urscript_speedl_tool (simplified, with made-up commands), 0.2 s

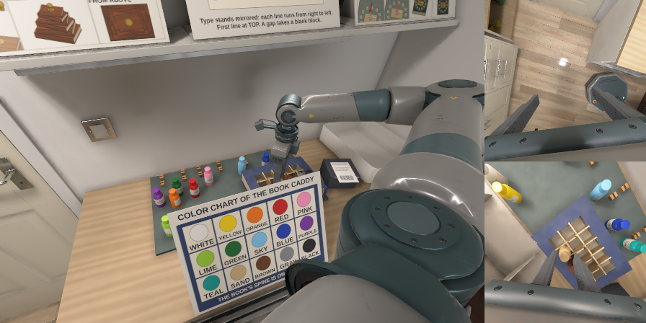R 132 555 542, 0 100 0, 42 0 91, 40. L -656 363 -199, 0 100 0, 71 0 71, 128. Base. Head -45 42. Camera 695, 0 67 74, 100 0 0

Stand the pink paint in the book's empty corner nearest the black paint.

right: speedl(in_tool([0.176, -0.028, -0.053, 0.00, 0.00, 0.00]), a=5)
right: rq_move(176)
left: speedl(in_tool([0.000, 0.000, 0.000, 0.00, 0.00, 0.00]), a=5)
left: rq_move(0)
set_base([0.000, 0.000, 0.00])
set_head([0.00, 0.00])
